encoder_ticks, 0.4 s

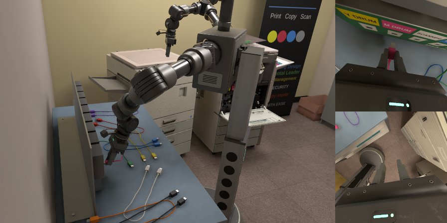R joints 127 46 -121 118 -72 18 129, 480 -318 349, 8 5 -100, 50 -87 0, 32. L joints 79 82 -124 113 -38 -40 155, 359 577 60, 29 30 -91, 71 -70 0, 17. Torso joints 875. Base. Camera -236 1401 789, 34 -84 -43, -92 -40 6
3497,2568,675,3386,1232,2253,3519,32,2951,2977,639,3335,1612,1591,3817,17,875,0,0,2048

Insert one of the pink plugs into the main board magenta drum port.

3497,2568,675,3386,1232,2253,3519,32,2961,2975,655,3282,1604,1645,3796,1,875,0,0,2048
